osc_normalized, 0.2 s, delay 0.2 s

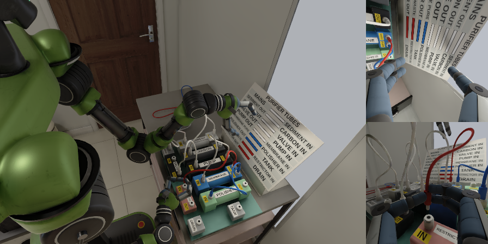R 397 -36 965, 87 46 19, 46 -89 5, 4, tips 0 -9 125, 12 11 131, -12 12 132. L 649 -18 1190, 64 -23 -73, 76 11 64, 86, tips 0 52 146, 12 -51 147, -12 -51 147. Base. Camera 199 -462 1757, 28 66 -70, 92 -39 1

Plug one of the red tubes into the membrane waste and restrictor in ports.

[0.000, 0.000, 0.000, 0.000, 0.000, 0.000, 1.00, 0.000, 0.000, 0.000, 0.000, 0.000, 0.000, 0.000, 0.000, 0.000, -0.001, -0.001, 0.005, -0.014, -0.010, 0.006, -0.36, 0.000, 0.000, 0.000, 0.000, 0.000, 0.000, 0.000, 0.000, 0.000, 0.000, 0.000, 0.000]
